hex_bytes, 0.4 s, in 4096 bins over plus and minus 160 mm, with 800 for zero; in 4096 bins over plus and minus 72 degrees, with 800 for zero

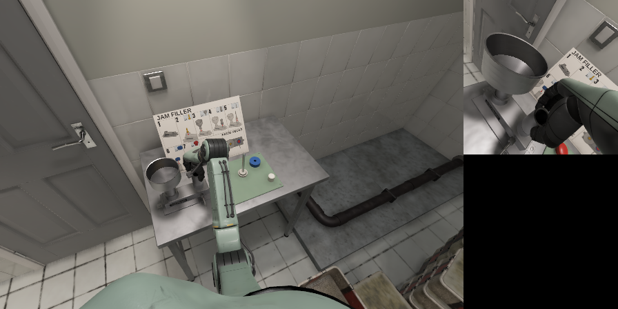R -148 714 534, 0 100 -1, -65 1 76, 36, tips 19 28 149, 31 84 150, 8 84 149, -13 49 73. Base. Head 45 48. Camera 853, 0 74 67, 100 0 0

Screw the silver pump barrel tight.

7FD7FD8077F9807B87D2880080080080080080080080080080080A7E1800800800800800
